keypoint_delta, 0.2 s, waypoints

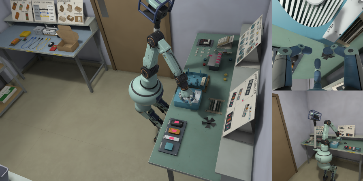R 178 1463 1219, 22 96 -18, 89 -27 -36, 33, tips 0 -24 133, 21 12 133, -21 12 133. Base. Camera 1569, -13 71 69, 98 18 0

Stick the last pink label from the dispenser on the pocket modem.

R525493552499501503507498500t500500501i500500500m500500500 B500500500
